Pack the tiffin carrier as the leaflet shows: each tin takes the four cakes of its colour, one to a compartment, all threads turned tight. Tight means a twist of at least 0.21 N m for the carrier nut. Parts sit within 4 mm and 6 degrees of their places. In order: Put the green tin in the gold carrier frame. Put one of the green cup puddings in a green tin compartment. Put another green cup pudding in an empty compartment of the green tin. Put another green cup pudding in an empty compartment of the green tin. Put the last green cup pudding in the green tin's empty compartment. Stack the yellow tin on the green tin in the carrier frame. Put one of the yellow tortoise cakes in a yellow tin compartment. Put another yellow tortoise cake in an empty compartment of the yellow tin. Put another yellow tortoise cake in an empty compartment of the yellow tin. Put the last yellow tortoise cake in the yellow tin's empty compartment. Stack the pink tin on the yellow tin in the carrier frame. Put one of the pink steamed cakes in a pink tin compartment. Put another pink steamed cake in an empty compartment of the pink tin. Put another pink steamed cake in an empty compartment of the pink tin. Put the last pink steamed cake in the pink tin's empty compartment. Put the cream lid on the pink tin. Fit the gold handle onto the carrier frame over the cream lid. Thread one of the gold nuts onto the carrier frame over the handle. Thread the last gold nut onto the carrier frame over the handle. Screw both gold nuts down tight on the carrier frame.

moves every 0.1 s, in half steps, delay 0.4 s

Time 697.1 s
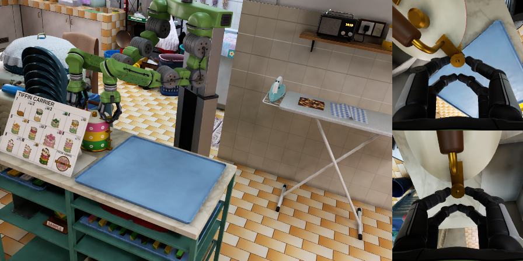C528 R372696647500600500456500410021t518482647i518519647m482505643r482494643e415653710 L418697625500600500591500542026t520521646i518479646m482493642r482508642e480651667

R503498503500504500500t500499500i500499500m500499500r500501500 L500498504t500490501i500510501m500502502r500498502
R502498501500488500500i500501500m500501500r500499500 Lt500494501i500505500m500503501r500497501
R499498497500456500500t500499500i500501500m500501500r500498500 Lt500499500m500502500r500498500
R499498493500432500500t500498500i500502500m500502500r500498500 Lt500489495i500517493m500515494r500485494
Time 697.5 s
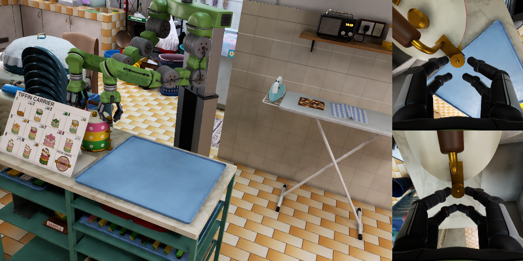C528 R372696648500600500456500410021t518482647i518520647m482505643r482494643e415653710 L418697625500600500591500541035t519525646i518475646m482480645r482520645e480651667

R500498491500428500500t500497500i500503500m500503500r500497500 Lt500479490i500531485m500528486r500472486
R501498492500428500500t500505500i500493499m500506503r500495503 Lt500475487i500537480m500531482r500469482
R502496495500428500500t500505500i500493499r500496503 Lt500476489i500535482m500520489r500480489
R503498497500444500500t500501500
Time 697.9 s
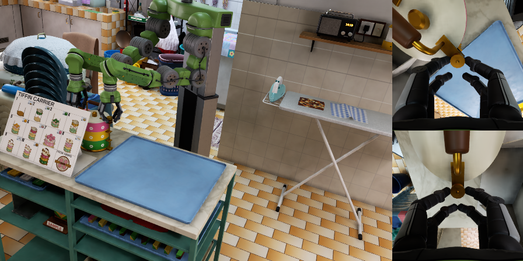C528 R372696647500600500468500405025t518480647i518521647m482507643r482492643e415652709 L418697625500600500591500542025t519520648i518479647m482482647r482518647e480651667

R502498501499474502500t500507497i500490496m500494498r500506498 Li500534483m500519490
Rt500519492i500475489m500478489r500521489 Lm500518490r500481490
Rt500528486i500463479m500467479r500533479 Lt499478490i500532485m500517491r500482491
Rm500473483r500526483 Lr500483491
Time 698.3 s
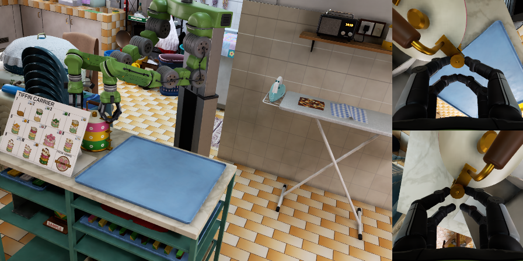C528 R372696644500600500522500402024t519480647i518520647m482512646r482487646e414648707 L418697625500600500591500542021t519517646i518481646m482495641r482505641e480651667

Rt500527486i500462479m500473483r500527483 Lt499479491i500531486m500516492r500484492
R500496504498510499500t500528485i500461477m500472481r500528482 Lt499480491i500530486m500515492r500485492
R501496507498524499500
R500496509500534500500 Lt500481492i500529487m500514493r500486493
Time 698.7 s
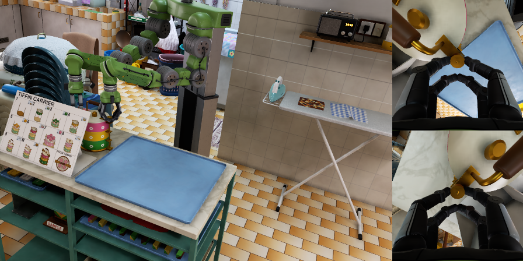C528 R372697644499600500533500406021t518482646i518519646m482505643r482495642e415648707 L418697625500600500591500542021t519517646i518481646m482495642r482505642e480651667

R499496508500538500500 Li500528488
R496494509500538500500 Lm500513493r500487493
R493494510500538500500 Lt499482493i500528488m500513494
R493494510499540502500 Lt499483493i500527488m500512494r500488494
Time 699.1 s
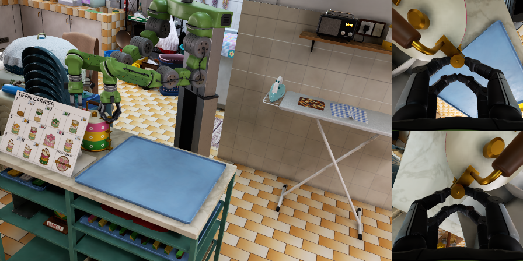C528 R372697644500600500526500403020t518482646i518519646m482505642r482495642e415649708 L418697625500600500591500542021t519518646i518481646m482494642r482505642e480651667

R493494510499540502500
R493494510499540502500 Lt500484493i500525489m500511495r500489495
R493496512500540500500 Li500525490m500510495r500490495
R494496513500540500500 Lt500484494
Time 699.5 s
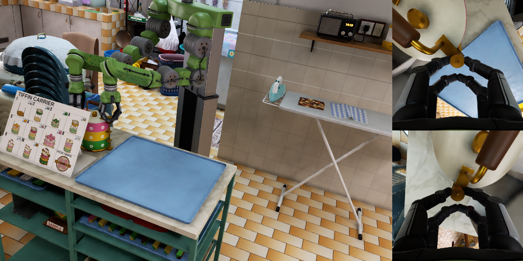C528 R373697645500600500499500400018t518484645i518517646m482505642r482495642e415650708 L418697625500600500591500542021t519517646i518480647m482494642r482505642e480651667

R494494513501540503500 Li500524490r500491495
R494494513501540503500
R494496515499540502500 Lt499485494i501523491m500509496r500491496
R494496515500532500500t500514495i500479491m500485492r500515492 Lm500508496r500492496
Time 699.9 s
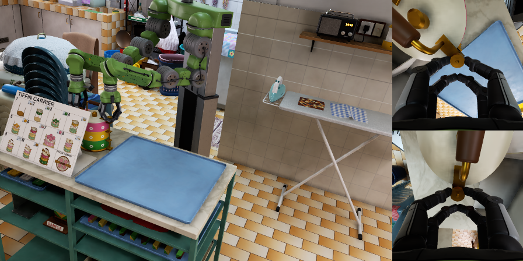C528 R373697646500600500472500404018t518484645i518517646m482505642r482495642e415652709 L418697625500600500591500542021t519518646i518480647m482494642r482505643e480651667

R493496512500518500500t501500500i500499500m500499500r500501500 Li501522491
Rt500499500i500501500m500501500r500499500 Lt499486494i501522491
Rt500499500m500501500r500499500
R499498506500504500500t499499499i500500499m500501499r500499499
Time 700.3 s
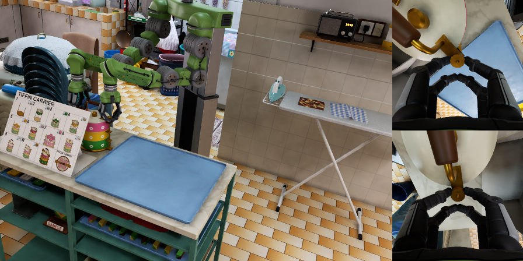C528 R374697647500600500447500415017t518484645i518517646m482505642r482495642e416653710 L418697625500600500591500542021t519518647i518481647m482494642r482506642e480651667

Rt500498499i500501499m500502499r500498499
Rt500493500i500505500m500512502r500488502 Lt500484494i501523491m500509496r500491496
Rt500493501i500506500m500515503r500486503
Rt500498501i500501500m500507503r500493503 Lt500485494i501521492m500508496r500492496
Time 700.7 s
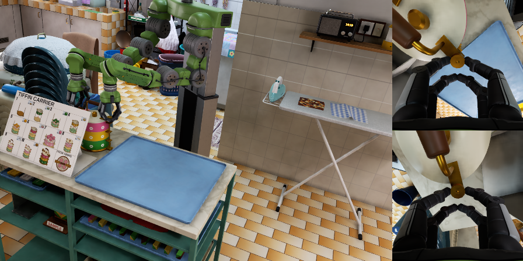C528 R372696648500600500441500419024t518481646i518521647m482507643r482493643e415653710 L418697625500600500591500542022t518518647i518481647m482494642r482506643e480651667

Rt500507501i500494501m500499502r500501502 L500498504500502500500t500493498i500510497m500504498r500496498
Rt500511500i500490500m500498501r500502501 Lt500501500i500499500m500499500r500501500
Rt500505500i500496500m500497500r500503500 L503498503500482500500
Ri500497499 L508498508500450500500t500502500i500499500m500499500r500501500
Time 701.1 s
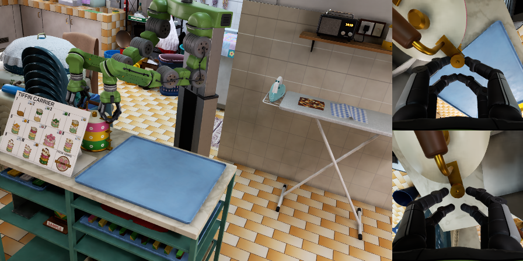C528 R372696648500600500440500420034t518475646i518524646m482516645r482483645e415653710 L418697625500600500591500542021t519518647i518481647m482494643r482506643e480651667

Rt500512495i500481493m500482493r500517493 L511500509500430500500t500502500i500498500m500498500r500502500e505510504
Rt500522489i500468484m500470484r500530484 L510500511500426500500t500498500i500502500m500494504r500506504
Rt500526487i500463480m500469481r500531482 L509498510500428500500t500494500i500506500m500495504
Rt500523489i500466482m500479487r500522488 L508498512500430500500
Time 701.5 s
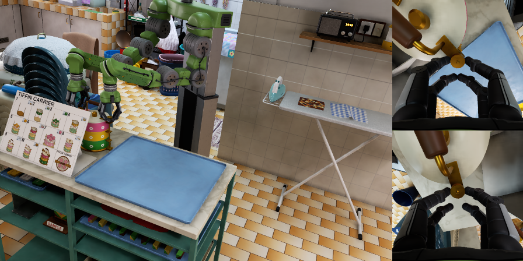C528 R372696648500600500440500420023t518481647i518520647m482517646r482483646e415653710 L418697625500600500589500546025t519520647i518479647m482493643r482507643e480651667

Rm500479488 L507498510500450500500t500491497i500512496m500508497r500492497
Rt500522490i500467484m500480489r500520489 L504498506500478500500t500482491i500527487m500523488r500477488
Ri500468484r500519489 L501498503t500476487i500536480m500529482r500470482
Rt500521491i500469485m500481490r500518490 Lt500479490i500532484m500520488r500479488
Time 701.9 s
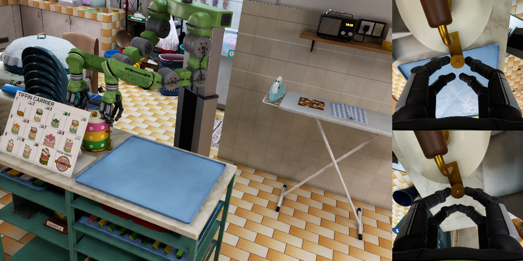C528 R372697648500600500440500420019t518483646i518518646m482505642r482495642e415653710 L420697627500600500554500584025t519520648i518479647m482488646r482512646e482654668

Ri500470485m500482490 Lt500478490i500532484m500521488r500479488
Rt500520491i500470486r500517491 Lt500476488i500535481m500524485r500476485
Rt500520492i500471487m500483491r500516492 L500496500500512500500
Rt500519492i500472487m500484491 L500496500500528500500
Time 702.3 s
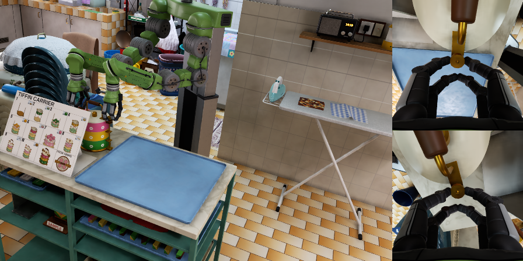C528 R372697648500600500440500420019t518483646i518518646m482505642r482495642e415653710 L420697628500600500533500594021t519518646i518481647m482495643r482505643e482656669

Rm500484492r500515492 L499496497500536500500t499476488
Rt500518492i500474488m500485492r500514492 L499496497500538500500
Rt500517493i500475489m500486493r500513493 L499496497497538501500
Rm500487493 L502496496499538502500
L502496495500538500500t499476488i500535481m500525484r500475484
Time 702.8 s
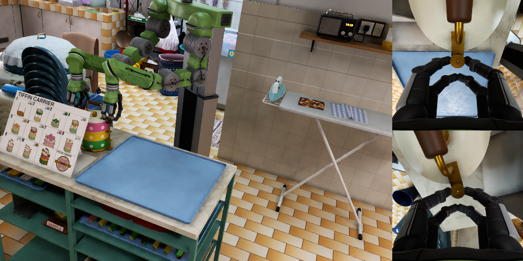C528 R372696648500600500440500420020t518483646i518518646m482505642r482495642e415653710 L420697627500600500542500591021t520518646i518481647m482495643r482505643e482655669

Ri500476490m500487494r500512494e496498498 L503496493500538500500e495484496
Rt500516493 L501496492498538499500t499475487i501536480r500474483e495484496
L501496494500538500500m500526483e495490496
L500498496500538500500r500473482
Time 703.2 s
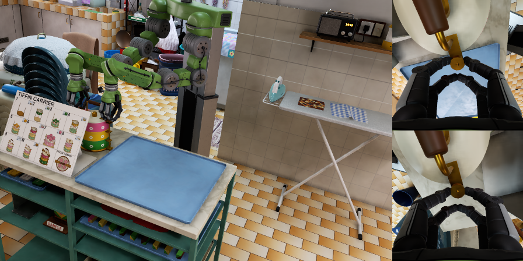C528 R372696648500600500440500420020t518483646i518518646m482505643r482495642e415653710 L418697627500600500565500576019t519517646i518482646m482495643r482505643e481654668

L497498497499538502500i501537479
Rt500516494i500477490m500488494r500511495 L496498498499538502500
L496498498500538500500t499476489i501534482m500524485r500475485
Rt500515494 L499498497498528499500t499489496i500517494m500512494r500488494
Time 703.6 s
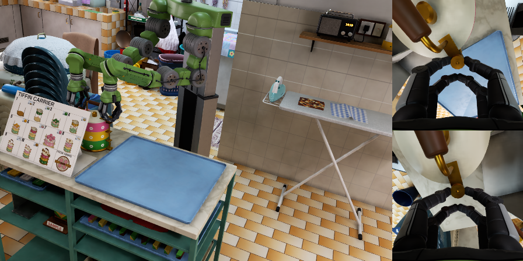C528 R372696648500600500440500420020t518483646i518519646m482506643r482495643e415653710 L418697626501600500583499556019t519517646i518482646m482495643r482505643e481651668

Ri500477491m500489495r500510495 L502498495498514499500t500501500i500499501m500500501r500500501
Rt500513494i500478491m500490495 Lt500501500i500498501m500499500r500501500
Rt500513495i500479492m500491496r500509496 Lt500502500i500497500m500499500r500501500
Li500498499m500499499r500501499
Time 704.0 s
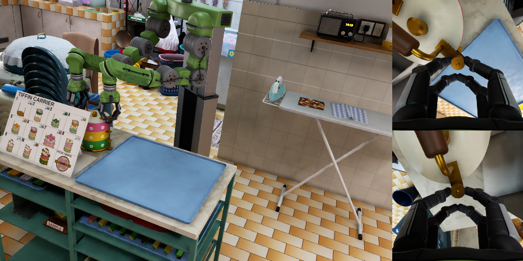C528 R372696648500600500440500420020t518483646i518519646m482505643r482494643e415653710 L417697626500600501595500531018t520517646i518483646m482495643r482505643e480650667

Lt500503499i500497499m500497499r500503499
Ri500480492r500508496 Lt499507500i500493500m500487502r500513502
Lm500485503r500515503
Rt500512495i500481493m500492496 Lt499501501i500499501m500491503r500509503
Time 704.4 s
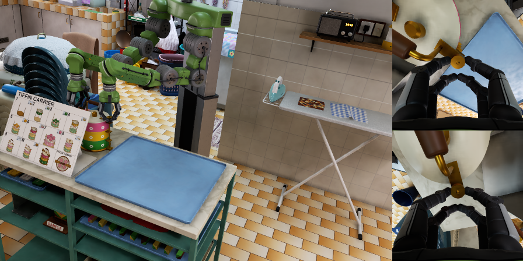C528 R372696648500600500440500420020t518483646i518519646m482506643r482494643e415653710 L417697625500600500597500525025t520520647i518480647m482493644r482507644e480649667

Rt500506498i500491497m500496498r500504498 Lt499492500i500508500m500502501r500498501
R503498503500502500500t500499500i500500501m500500501r500500501 L502498501t499488500i500512500m500503501r500496501
R501498503500490500500i500501500m500501500r500499500 Lt500494500i500506500m500504500r500495500
R500498500500470500500t500499500i500501500m500501500r500499500 Lt500499499i500502499m500501499r500499499
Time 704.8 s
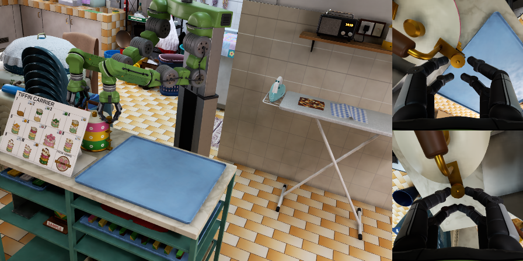C528 R372696648500600500440500420020t518482646i518519646m482506643r482494643e415653710 L417697625501600500597500525037t519526646i518474646m482483645r482517645e480649667

R499498497500458500500t500498500i500502499m500502499r500498499 Lt500488495i500518493m500516494r500484493
R498498495500454500500t500499500i500498500m500504502r500496502 Lt500478490i500531485m500528486r500472485
R500498496500456500500t500505500i500499499m500505503r500495503 Lt500472486i500538479m500532481r500468481
R501498498499456502500t500501500m500505503r500494503 Lm500524485r500476485
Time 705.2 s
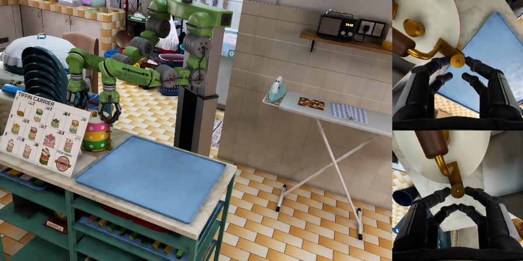C528 R372696648500600500442500419024t518481647i518521647m482507644r482493644e415653710 L417697624501600500597500525025t518520648i518479648m482483647r482516647e480649667

R500496500499468502500t500512496i500483494m500488495r500512495 Lt500473487i500536480m500524486r500477486
R499498502500486500500t500522489i500468485m500472484r500528484 Lt500474488i500536481m500523487r500478487
R501498503t500528485i500460477m500465476r500535477 Lt500475489i500535482m500522488r500479488
Ri500461478m500471480r500529480 Lm500521488
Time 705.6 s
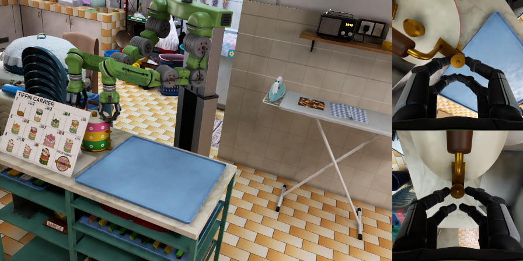C528 R372697647500600501470501405026t518480647i518521647m482511645r482489645e415651709 L417697624501600500597499525022t519519646i518481646m482494642r482505641e480650667

Rt500528485i500460477m500470480r500530480 Lt500476489i500534483r500480489
Rt500528486i500460478 Li500532484m500520489
R502496505500510500500 Lt500478490i500531485m500519490r500482490
R501496507500526500500 Lm500518490
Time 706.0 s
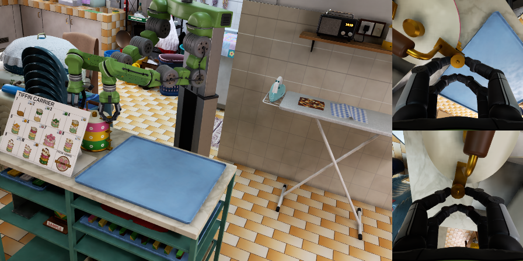C528 R372697646500600501485500401020t518483646i518519646m482505643r482495643e415650709 L417697624501600500597499525021t518518646i518481646m482495642r482505642e480650667

R503496508498536499500 Lt501479491i500530486m500517490r500483491
R502496510500538500500 Lm500517491
R500496511499540502500
R497496512499540502500 Lt500480491i500529486m500516491r500484491
R496496514500538500500t500526486i500463479m500471481r500528481 Lt500481492i500529487r500485492
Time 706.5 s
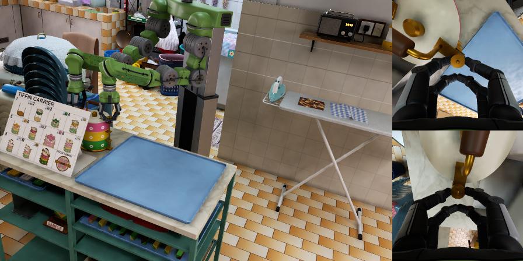C528 R372697646500600501477500403020t517482646i518519646m482505643r482495643e415651709 L417697624501600500597499525021t518518646i518481646m482494643r482505642e480650667

R496496514500538500500 Li500528487m500515492
R495496515500540500500t501525487i500464480m500472482r500527482
R495496515501540503500
R495496515501540503500
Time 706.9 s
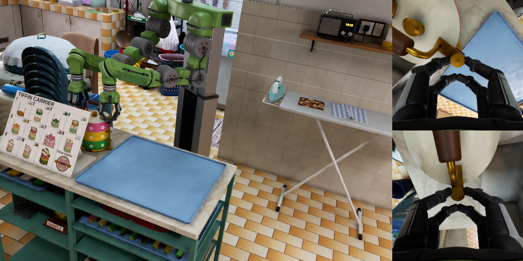C528 R373697647500600500451500413018t518484646i518517646m482505643r482495643e415653710 L417697624500600500597500525021t519518646i518481646m482494643r482505642e480650667

R497496516500540500500
R497496516500540500500
R497498516501540503500t499522489i499466482m500473483r500526484 L502498505500500500500
R500496515500532500500t499501500i500494498m500487494r500513494 L505502509t500488495i500527489m500513493r500487493
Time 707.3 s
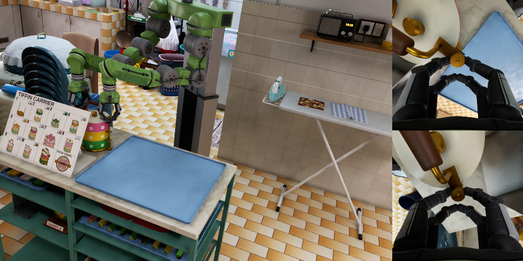C528 R374697648500600500430500429018t518484646i518518646m482505643r482495643e416654710 L417697624500600500597500525021t519518646i518481646m482494643r482505642e480649667

Rt499486506i500514505m500508502r500492502 Lt500490496i500525490m500512494r500489494
R503498512500506500500t499481506i500519505m500515503r500485503 Lt500491496i500524491m500510495r500490495
Rt499475505i500526505m500517503r500482503 Lt500492497i500523492r500491496
Rt498474504i500513502m500513502r500484503 Li500522492m500509496
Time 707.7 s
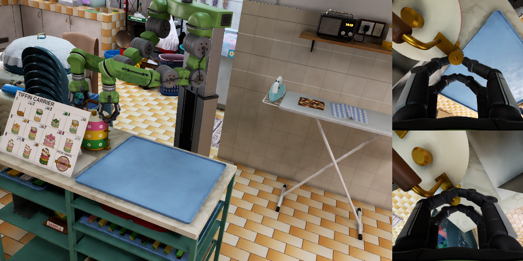C528 R374696648499600500413500451000t520497640i518504641m482505643r482495643e416655711 L416696623500600500597500525017t519513645i518480646m482494643r482505642e479649667

Rt498480502i500504500m500508501r500489501 Lt500493497m500508496r500492496
Rt500499500r500496500 L502498505500500500500i500519493m500507497r500493497
Rt500508500
Rt501509500i500499500r500501500 L502498505m500507497
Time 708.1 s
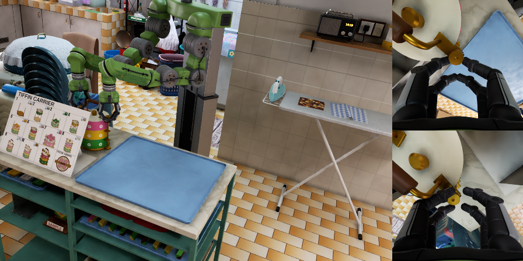C528 R374696649500600500409500458023t519482645i518521646m482517646r482483645e416655711 L416696624500600500597500525018t518514645i518480647m482494643r482505642e480649667

hold
hold
L501498503500500500500
hold
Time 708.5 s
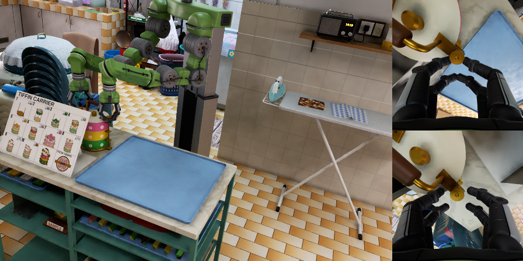C528 R374696650500600500409500458040t518470647i518526647m482525647r482474646e416656711 L417697623500600499597500526018t518515646i518481647m482494643r482505643e480650667

hold
Lm500506497r500494497
Rt500497500i500504500m500504500r500497500 Lt500494498i500512495m500504498r500497498
Rt500496500i500505500m500505500r500495500 Lt500499499i500503499m500500499r500500499
